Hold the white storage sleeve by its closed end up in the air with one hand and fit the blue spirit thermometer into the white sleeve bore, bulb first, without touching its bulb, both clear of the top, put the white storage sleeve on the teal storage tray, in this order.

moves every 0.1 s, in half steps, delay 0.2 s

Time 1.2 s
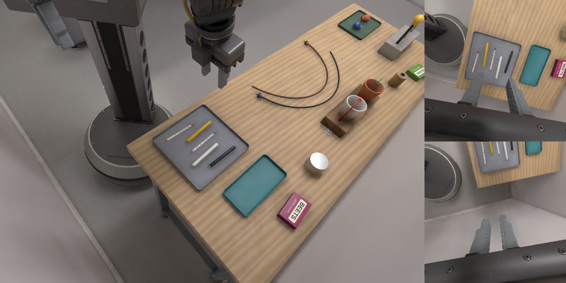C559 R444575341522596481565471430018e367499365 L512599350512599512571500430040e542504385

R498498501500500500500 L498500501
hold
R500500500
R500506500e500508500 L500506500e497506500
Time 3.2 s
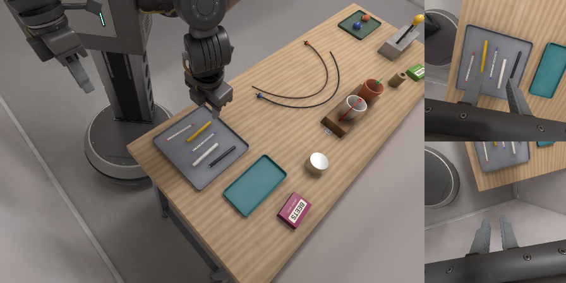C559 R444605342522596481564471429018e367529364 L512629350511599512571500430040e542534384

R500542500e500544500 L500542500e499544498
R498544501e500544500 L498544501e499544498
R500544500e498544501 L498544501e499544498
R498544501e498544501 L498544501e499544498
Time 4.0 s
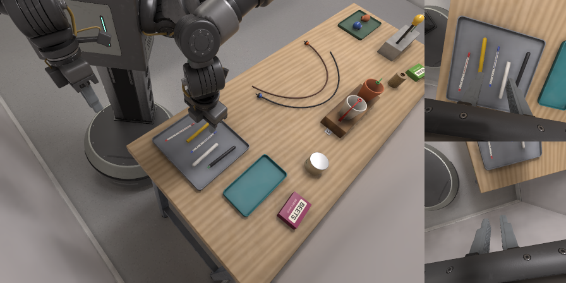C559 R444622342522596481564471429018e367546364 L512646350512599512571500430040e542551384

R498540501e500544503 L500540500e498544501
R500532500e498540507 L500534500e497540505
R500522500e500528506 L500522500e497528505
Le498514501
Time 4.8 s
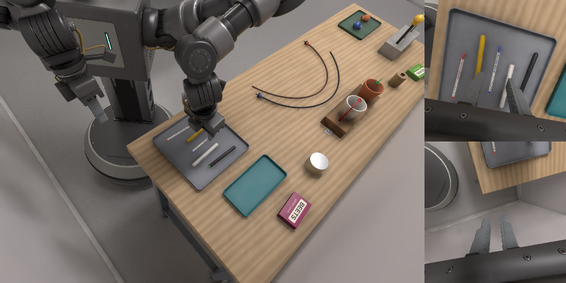C559 R444631341522596481564471429018e367556365 L512655350511599512571500430040e542561385

hold
L501518504500500500476
L502536506
L504550505
L504548502
L503542503
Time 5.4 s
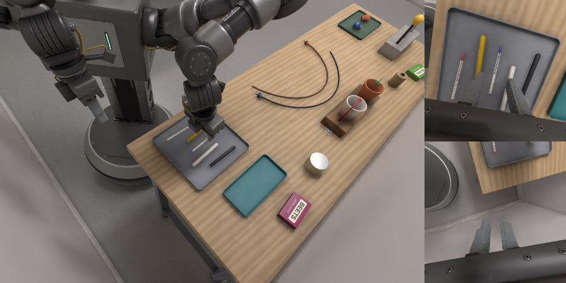C559 R444631342522596481564471429018e367556364 L512660351512599512571500430040e543564382

L501532504500500500500
L501524502
L501520502
L500512500
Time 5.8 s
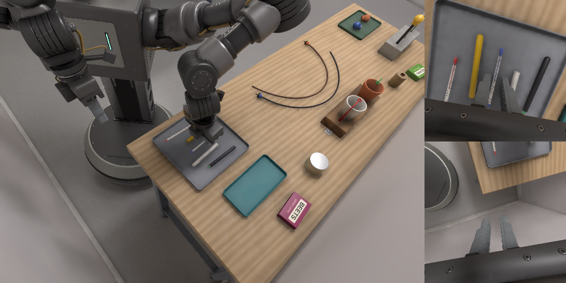C559 R444631342522596481564471429018e367556364 L513667351512599512571500430016e544567379

hold
hold
L500500500500500500484
hold
hold
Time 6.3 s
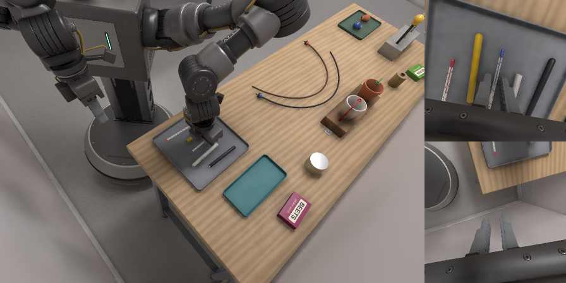C559 R444631342522596481564471429018e367556364 L513669351512599512571500430016e545568378

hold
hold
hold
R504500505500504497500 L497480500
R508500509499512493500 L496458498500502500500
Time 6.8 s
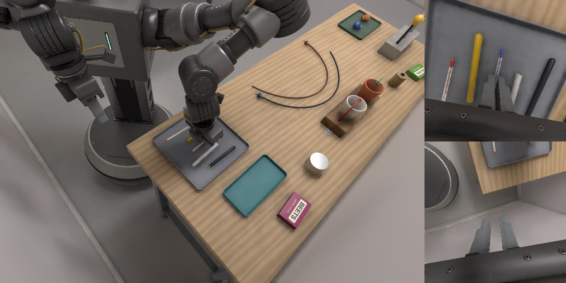C559 R444631342522596481564471429018e367556364 L513669351511599512571500430005e545568378

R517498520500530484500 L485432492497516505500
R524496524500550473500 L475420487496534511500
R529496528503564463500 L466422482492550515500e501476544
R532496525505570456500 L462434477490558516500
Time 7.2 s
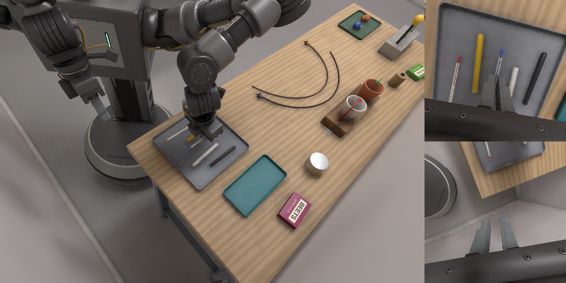C559 R447631345527593476547466419018e366556364 L511658350509599509564501423006e544562384

R531498521509570452500 L459448474489564518500
R532498515512568450500 L458456476488566516500
R530498511514566449500 L454462474485570516500
R531498508515564447500 L451462471481572514500
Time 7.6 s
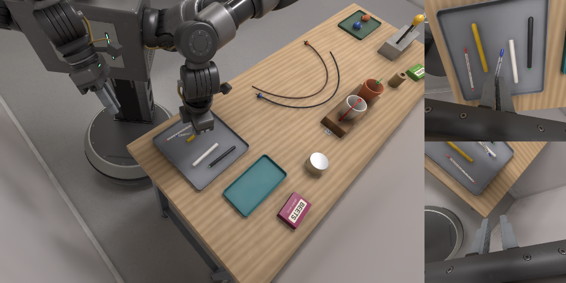C559 R453630349541584465494464407018e366559361 L503647346500600500527500404005e544560390

R530498504516558449500 L446464468478576514500
R528498499516550452500 L441466466474578512500
R526502493514538461500 L437468464472576511500
R522504492509524474500 L437468464472568508500e499502493
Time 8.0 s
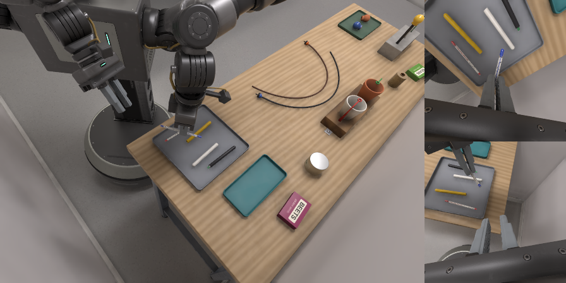C559 R459630349552573455449483415018e369561360 L493640340488599489478487403005e544559392

R512502492505512488500 L447474469480548504500e493498485
R505500496 L458482476486530502500
L475490487
hold
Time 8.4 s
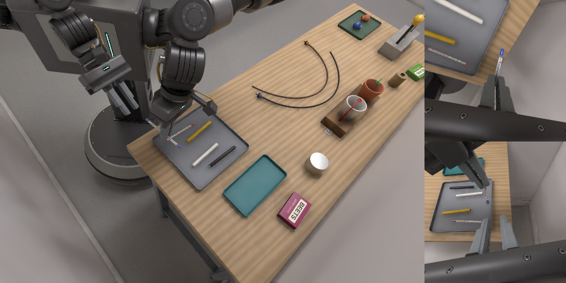C559 R462630348555568452438494421018e371563359 L482635333480596481446473420005e543558390

L500500500500500500500
R501500502
L500500500
R506502495
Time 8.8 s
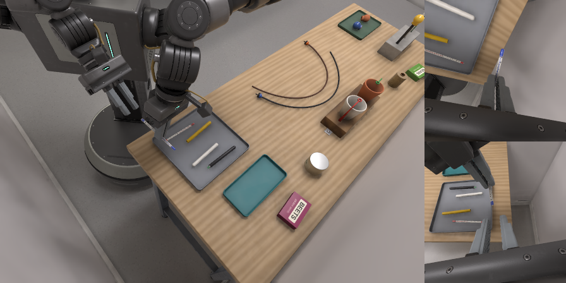C559 R462630348555568452439494421018e371563359 L481635333479596480445472421005e542558390

R517504486
R529508478
R533510474e521512497
R530508477
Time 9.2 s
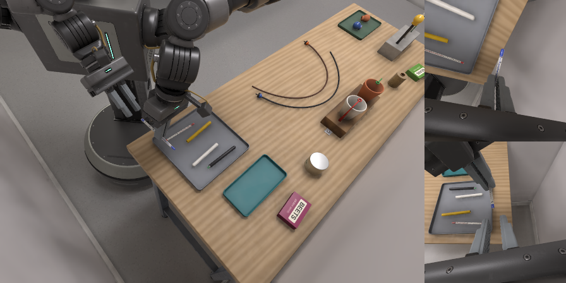C559 R465631346555569452439493421018e373565358 L481634333479596480445472421005e542558390

R524506479
R518504484
R515504487
R511504491
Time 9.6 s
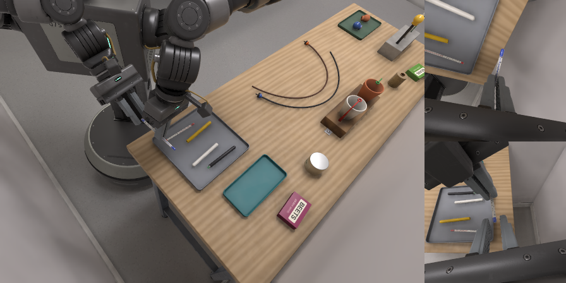C559 R470633342555569452439493421018e377567357 L481634333479596480445472421005e542558390

hold
hold
hold
R500498500500500500482
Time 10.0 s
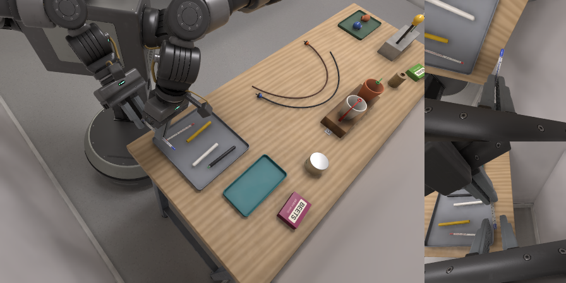C559 R471633340555569452439493421018e378568357 L481635333479596480445472421005e542558390

hold
hold
hold
hold
hold
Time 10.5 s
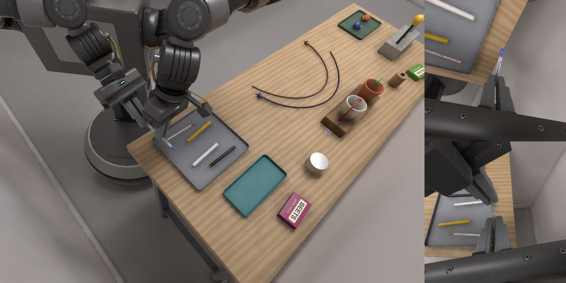C559 R472633340555569452439493421004e378568357 L481635333479596480445472421005e542558390

hold
hold
L500500500500500500517
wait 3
L504490502500500500518
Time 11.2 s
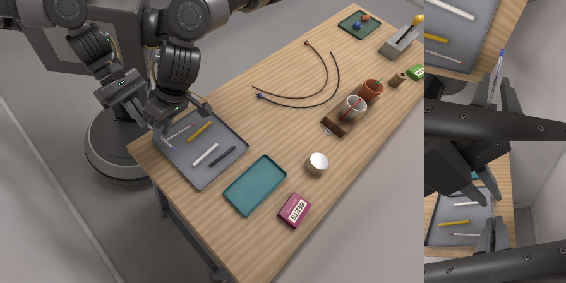C559 R471633340555569452439493421004e378568357 L481635333479596480445472421022e542558390

L511474506
L525466507499514496500
L538470507495538488500
R500498503 L545488503494562481500
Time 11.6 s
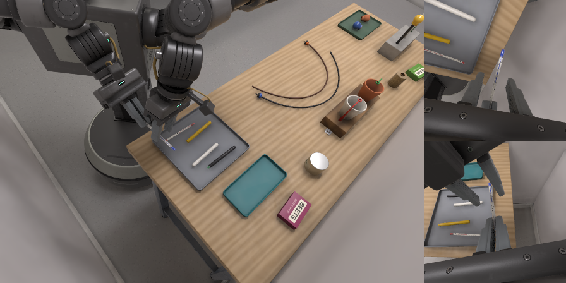C559 R471633340555569452439493421004e378568357 L483631334479596480443472423040e543557393

R497496505502502496500 L547506499494576478500
R494494508506506492500 L544520496496582477500
R491490511512512487500 L541528496496584477500
R489488515517518483500 L540534494497586479500e494502484
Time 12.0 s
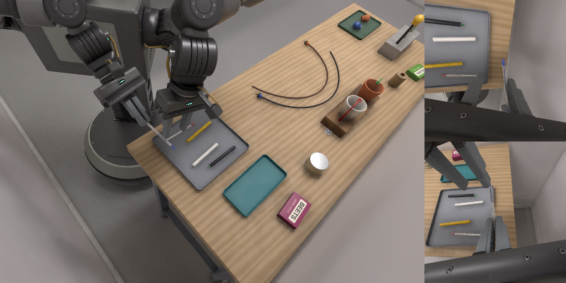C559 R471633341555568452437496422004e377568357 L492631334484598485412479458040e543556395

R487486519520522477500 L540538494499586480500e496506480
R489484520526526472500 L537544494500586482500
R487482522529528469500 L536550495501586483500
R486482523530526471500 L532556494501584486500e502520466
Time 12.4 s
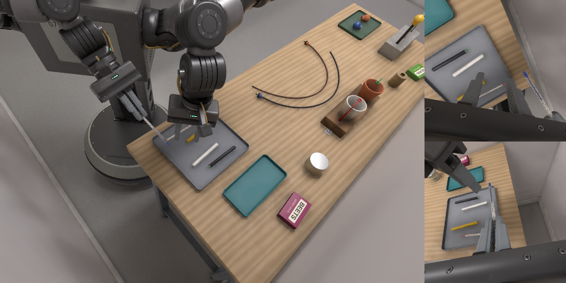C559 R469630345559566453428516432004e373568356 L500638333490599492401492514040e541557391

R486482523529524472500 L530562495502580487500e510532460
R490484519524520476500 L523562496502566490500e511532461
R493488514515514484500 L514556498502542493500e505524469
R495492510509508492500 L504538499500522497500
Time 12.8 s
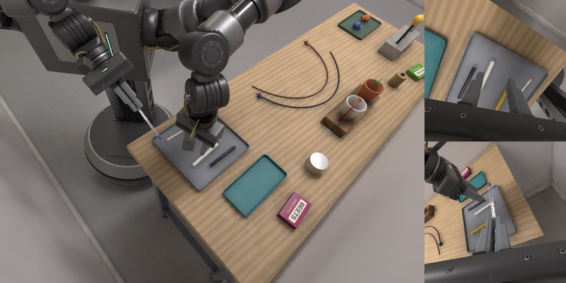C559 R466627349563563455424541450004e369568354 L506650332496600497421499561040e542562384

R495496507 L500518500
hold
hold
hold
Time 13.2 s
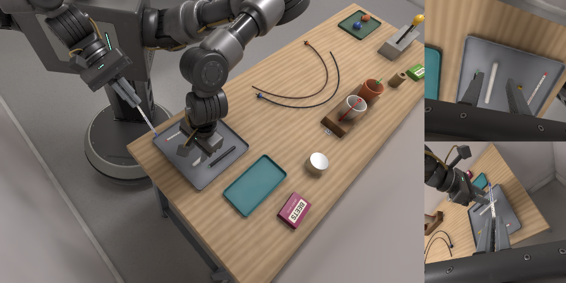C559 R466625350564563456423546455004e368567355 L506655331497600497428500569040e543564382

L500518500500500500482
L500538500
L500552500
L502550499
L500542500
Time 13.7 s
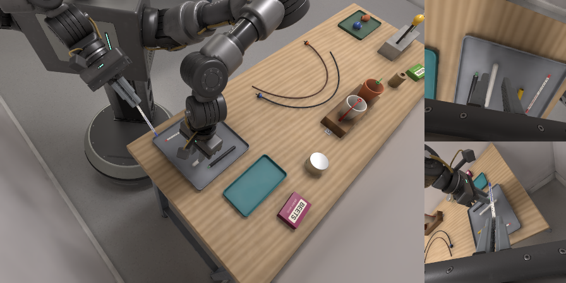C559 R466626350564563455423546455004e368567355 L506661331497600497428500569022e544566379

L498534501
L498526501
L500520500
L500512500
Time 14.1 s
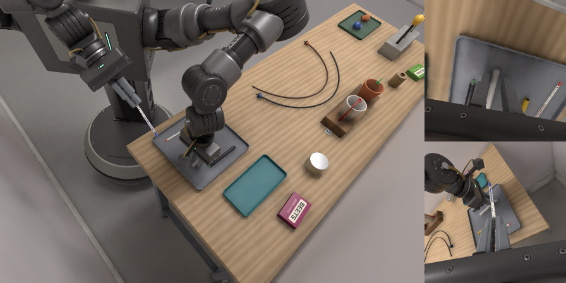C559 R466626350564563455423546455004e368567355 L506668331497600497428500569022e544570376

hold
hold
hold
L499500498500500500478
hold
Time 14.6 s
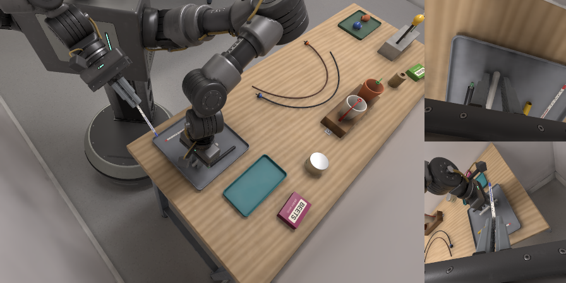C559 R466626350564563456423546455004e368567355 L506669331497600497428500569022e544571375

hold
L500498500
hold
hold
hold
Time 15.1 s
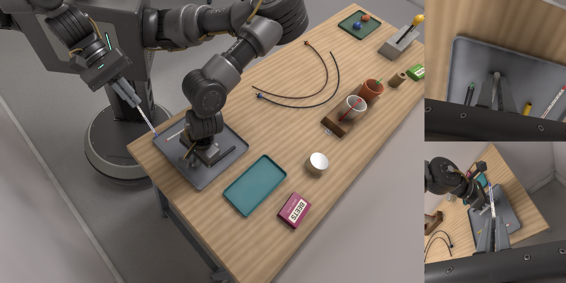C559 R466626350564563456423546455004e368567355 L506669331497600497428500569010e544570375

hold
L499482498
L500462494500496500500
L498438483497484508500
L496426471493468517500
L496430461491450529500
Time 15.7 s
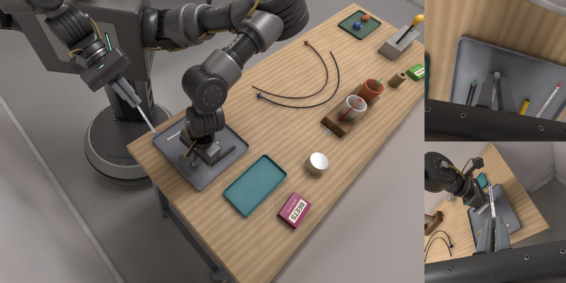C559 R466626350564563456423546455004e368567355 L506663330495600497425499566010e544568378

L495440454490438538500
L493452453494432545500e558550537
L491458453497434548500
L489466457501436550500
